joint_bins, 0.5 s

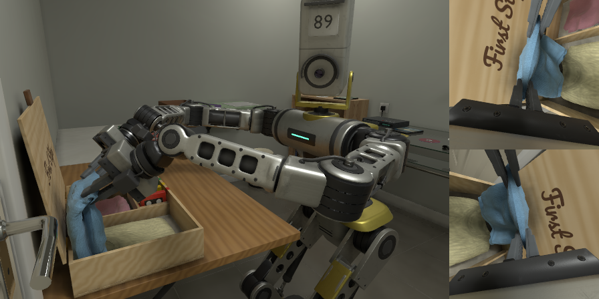R joints 96 29 -88 79 -116 44 -38, 676 -64 179, 76 37 -53, 58 -2 82, 8. L joints 90 26 -79 76 -116 47 -48, 679 46 180, 74 -42 -53, -57 3 -82, 8. Torso joints 258. Base. Camera 690 638 423, -44 -86 -27, -89 46 1

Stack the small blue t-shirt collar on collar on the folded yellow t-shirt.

123 132 126 139 121 131 139 13 122 132 126 139 123 129 137 13 128 128 128 128
